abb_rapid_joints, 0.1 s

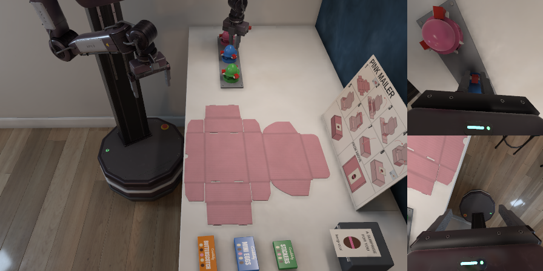R joints 3 -2 -36 110 -1 -113 37, 375 2 985, 0 0 -100, 0 -100 0, 110. L joints -6 104 -72 108 -11 -4 36, 141 514 860, 0 -1 -100, 86 50 0, 23. Torso joints 869. Base. Camera 1199 -264 1698, -57 33 -75, 50 86 -1
T_ROB_R: MoveAbsJ [2.6,-2.4,-36.0,109.6,-1.0,-113.1,37.0], vmax, fine, tool0;
T_ROB_R: g_MoveTo 110.0;
T_ROB_L: MoveAbsJ [-6.1,104.4,-71.9,108.4,-11.3,-3.5,35.6], vmax, fine, tool0;
T_ROB_L: g_MoveTo 23.0;
Set_torso [869.5];
Set_base [0.0,0.0,0.0];

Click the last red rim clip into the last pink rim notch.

T_ROB_R: MoveAbsJ [2.6,-2.4,-35.9,109.6,-1.0,-113.1,36.9], vmax, fine, tool0;
T_ROB_L: MoveAbsJ [-6.0,104.7,-71.8,108.6,-11.4,-3.5,35.7], vmax, fine, tool0;
T_ROB_L: g_MoveTo 30.0;
